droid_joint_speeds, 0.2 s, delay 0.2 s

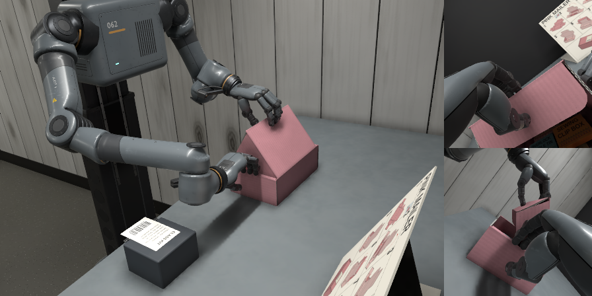R joints 32 30 -28 68 117 -73 -88, 553 -57 77, -4 63 -78, -4 78 63, 33, tips 17 22 123, 26 70 125, 6 73 125, -15 72 121. L joints 5 22 -43 119 -33 -67 58, 537 85 181, 48 3 -88, -88 -4 -48, 34, tips 17 -23 123, 26 -72 125, 6 -74 124, -15 -71 121. Torso joints 693. Base. Camera 1158 -808 627, -60 68 -43, 77 63 -8

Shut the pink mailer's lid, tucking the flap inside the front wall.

[0.00, 0.00, 0.00, 0.01, 0.00, 0.00, 0.01, 0.81, 0.000, 0.000, 0.000, 0.000, 0.000, 0.000, 0.000, 0.000, 0.000, 0.000, 0.000, 0.000, -0.26, 0.13, -0.11, -0.13, -0.77, 0.45, 0.58, 0.67, 0.000, 0.000, 0.000, 0.000, 0.000, 0.000, 0.000, 0.000, 0.000, 0.000, 0.000, 0.000, -0.001, 0.000, 0.000, 0.00]
